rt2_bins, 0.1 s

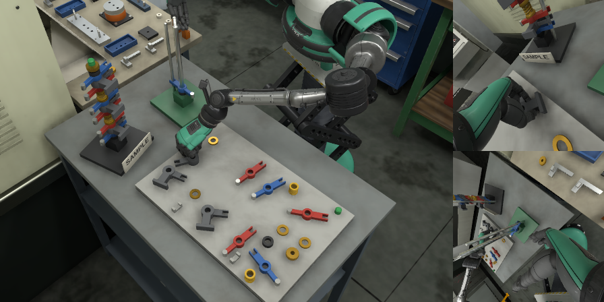R 403 -235 247, -2 99 -17, 40 -15 -90, 96, tips 15 -12 123, 21 106 124, 4 106 125, -13 107 122, -28 104 102. L 593 134 39, -1 0 -100, -99 11 1, 8, tips 15 -30 124, 15 -62 125, 7 -45 62, -10 -42 56, -22 -42 51. Base. Camera 918 925 1079, -31 -55 -77, -86 50 -1

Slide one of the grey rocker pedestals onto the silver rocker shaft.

0 128 128 128 128 128 128 0 128 128 128 128 128 128 128 128 128 128 128 128 128 128 128 128 128 127 128 128 128 255 128 130 129 128 126 129 128 128 128 128 128 128 128 128 128 128 128 128
